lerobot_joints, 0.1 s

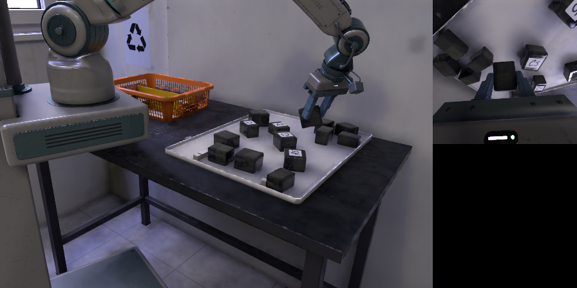R joints 45 55 17 76 8 59 -119, 587 -272 104, 7 37 -93, -99 17 -1, 42. Torso joints 522. Base. Camera -158 -853 379, 54 75 -38, 82 -58 3
{"j1.pos": 44.7, "j2.pos": 55.1, "j3.pos": 16.9, "j4.pos": 75.9, "j5.pos": 7.6, "j6.pos": 59.5, "j7.pos": -118.6, "grip.pos": 39, "t1.pos": 521.7, "forward.pos": 0.0, "left.pos": 0.0, "turn_left.pos": 0.0}

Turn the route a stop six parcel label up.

{"j1.pos": 56.8, "j2.pos": 63.3, "j3.pos": 21.9, "j4.pos": 69.5, "j5.pos": 16.8, "j6.pos": 66.0, "j7.pos": -123.3, "grip.pos": 35, "t1.pos": 521.6, "forward.pos": 0.0, "left.pos": 0.0, "turn_left.pos": 0.0}
